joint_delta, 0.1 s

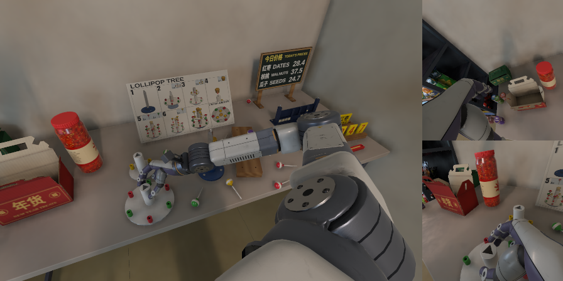R joints 39 69 -67 111 44 -19 82, 520 -213 76, 9 69 -72, 99 -13 0, 47, tips 15 16 124, 23 78 125, 6 78 125, -10 40 66, -21 39 60. L joints 117 18 -74 67 77 -98 47, 623 80 547, 0 0 -100, -100 0 0, 96, tips 15 12 123, 21 -106 124, 4 -106 125, -13 -107 122, -28 -104 102. Torso joints 694. Base. Head -48 42. Camera 106 -63 632, 50 -56 -66, -75 -66 0

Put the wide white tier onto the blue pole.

R498499502500497499502501t500500500i500500500m500500500r500500500l500500500 B500500500 E501500
